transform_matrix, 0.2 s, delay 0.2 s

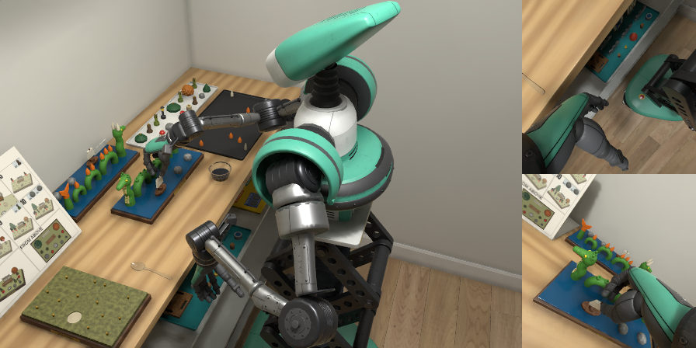R 510 23 107, 8 0 -100, 100 -1 8, 10, tips 15 34 125, 23 59 125, 6 60 125, -10 39 64, -22 39 59. L 180 268 -28, -61 10 -78, -74 26 61, 96, tips 15 12 123, 21 -106 124, 4 -106 125, -13 -107 122, -28 -104 102. Base. Camera -190 1032 1035, 27 -74 -62, -94 -35 1
right matrix: 0.011 0.996 0.084 0.510 1.000 -0.010 -0.005 0.023 -0.004 0.084 -0.996 0.107; gripper: 0.010; thumb: 0.015 0.034 0.125; index: 0.023 0.059 0.125; middle: 0.006 0.060 0.125; ring: -0.010 0.039 0.064; little: -0.022 0.039 0.059
left matrix: -0.267 -0.744 -0.612 0.180 -0.959 0.265 0.097 0.268 0.090 0.613 -0.785 -0.028; gripper: 0.096; thumb: 0.015 0.012 0.123; index: 0.021 -0.106 0.124; middle: 0.004 -0.106 0.125; ring: -0.013 -0.107 0.122; little: -0.028 -0.104 0.102
base: 0.000 0.000 0.000

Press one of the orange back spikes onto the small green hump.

right matrix: 0.011 0.997 0.083 0.510 1.000 -0.010 -0.006 0.023 -0.005 0.083 -0.997 0.108; gripper: 0.012; thumb: 0.015 0.032 0.125; index: 0.023 0.062 0.126; middle: 0.006 0.059 0.124; ring: -0.010 0.040 0.066; little: -0.021 0.039 0.060
left matrix: -0.267 -0.744 -0.612 0.181 -0.959 0.265 0.097 0.268 0.090 0.613 -0.785 -0.028
